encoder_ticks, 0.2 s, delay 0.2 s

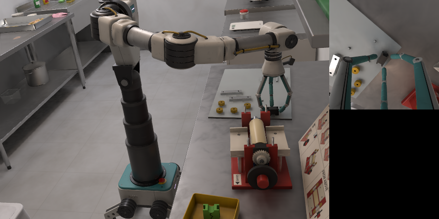R joints 83 37 -88 69 -95 85 -63, 635 -192 40, 0 0 -100, 9 -100 0, 47, tips 0 -31 199, 26 15 199, -26 15 199. Torso joints 384. Base. Camera 590 -1459 727, -26 85 -46, 97 22 -13
2995,2467,1044,2833,967,3011,1334,47,0,-31,199,26,15,199,-26,15,199,384,0,0,2048

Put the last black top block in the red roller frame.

2994,2466,1044,2833,967,3010,1334,39,0,-27,199,22,13,199,-23,13,199,384,0,0,2048
